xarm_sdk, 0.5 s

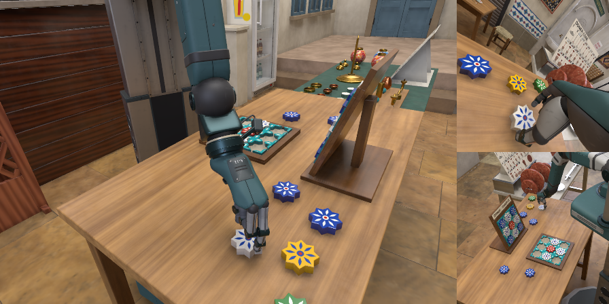R 659 -71 37, 1 -3 -100, 99 -11 1, 37, tips 15 11 125, 15 82 125, 6 44 74. Base. Camera 954 -259 392, -77 41 -49, 48 87 -4
arm.set_servo_cartesian([658.8, -71.3, 36.9, 179.3, 1.6, 83.9])
arm.set_gripper_position(328)
arm.move_thumb(15.3, 10.8, 124.7)
arm.move_index(14.7, 82.1, 125.4)
arm.move_middle(6.5, 43.8, 74.0)
base.move(0.0, 0.0, 0.0)

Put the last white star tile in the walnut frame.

arm.set_servo_cartesian([659.4, -71.5, 22.5, 179.1, 1.7, 83.8])
arm.set_gripper_position(329)
arm.move_thumb(15.3, 11.0, 124.7)
arm.move_index(14.8, 81.5, 125.5)
arm.move_middle(6.5, 43.9, 73.3)
base.move(0.1, 0.0, 0.0)
